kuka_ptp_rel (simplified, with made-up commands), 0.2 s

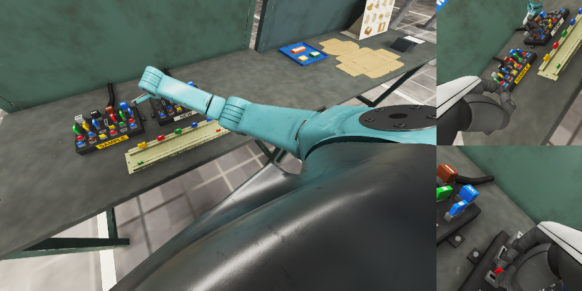R joints 59 8 -43 63 11 -71 44, 671 -133 70, 7 -1 -100, 98 -16 7, 1, tips 15 37 124, 24 53 125, 7 53 126. L joints 78 93 -61 139 85 -63 25, 365 302 238, 0 0 -100, -91 42 0, 0, tips 33 -78 95, 29 -110 121, 6 -40 64. Torso joints 346. Base. Camera 111 -42 528, 43 -33 -84, -61 -80 0

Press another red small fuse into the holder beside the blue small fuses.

R: PTP_REL {A1 0.45, A2 -0.55, A3 -0.61, A4 -1.30, A5 -0.62, A6 -0.13, A7 -0.24}
R: GRIP(0.0)
